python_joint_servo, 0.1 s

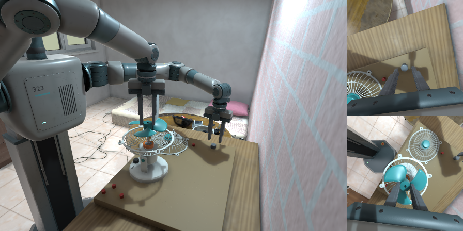R joints 129 -7 -110 96 -50 66 142, 448 162 266, 0 0 -100, 82 58 0, 35. L joints 87 61 -92 86 89 -85 -64, 626 490 85, 0 0 -100, 100 3 0, 46. Torso joints 674. Base. Camera 889 -386 611, -46 78 -41, 85 52 3
right.servo_j([2.251, -0.125, -1.922, 1.679, -0.878, 1.149, 2.484])
right.gripper.move(0.035)
left.servo_j([1.524, 1.069, -1.614, 1.503, 1.552, -1.486, -1.109])
left.gripper.move(0.046)
torso.move(0.674)
base.move(0.000, 0.000, 0.000)

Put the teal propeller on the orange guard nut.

right.servo_j([2.249, -0.127, -1.926, 1.683, -0.882, 1.142, 2.486])
right.gripper.move(0.001)
left.servo_j([1.524, 1.070, -1.614, 1.504, 1.551, -1.486, -1.109])
